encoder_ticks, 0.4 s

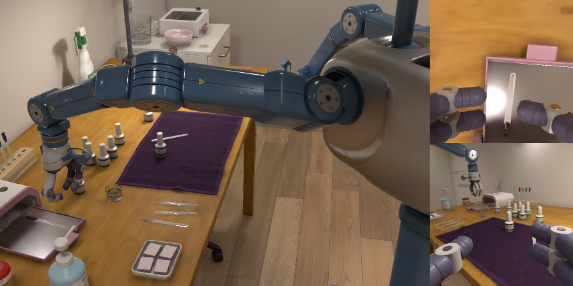R joints 100 5 64 85 -92 -55, 619 -37 140, 0 100 0, 100 0 0, 55, tips 0 -37 145, 12 36 146, -12 35 146. L joints 146 67 67 -56 -65 -75, 452 664 97, 1 1 -100, -62 79 0, 26, tips 0 22 129, 12 -21 130, -12 -21 131. Torso joints 651. Camera -604 894 801, 74 -46 -49, -54 -84 -1
3186,2109,2771,3016,996,1423,55,0,-37,145,12,36,146,-12,35,146,3705,2813,2810,1416,1308,1192,26,0,22,129,12,-21,130,-12,-21,131,651

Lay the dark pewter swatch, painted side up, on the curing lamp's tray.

3186,2109,2771,3016,997,1423,56,0,-37,145,12,36,147,-12,35,146,3889,2913,2914,1227,1197,1297,26,0,22,129,12,-21,130,-12,-21,131,651
